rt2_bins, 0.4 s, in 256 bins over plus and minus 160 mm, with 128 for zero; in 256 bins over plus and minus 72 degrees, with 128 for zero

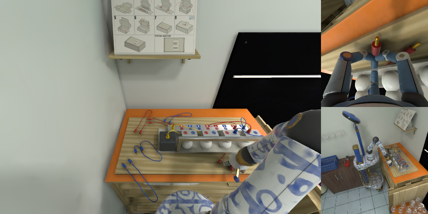R 379 -263 879, 31 -16 -94, 80 57 17, 0, tips 0 -7 133, 7 5 133, -6 3 134. Base. Head 0 40. Camera 25 151 1607, 76 0 -64, 0 -100 0

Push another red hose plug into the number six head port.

0 129 128 140 128 128 128 255 128 125 130 132 130 131 124 130 131 128 128 128 128 128
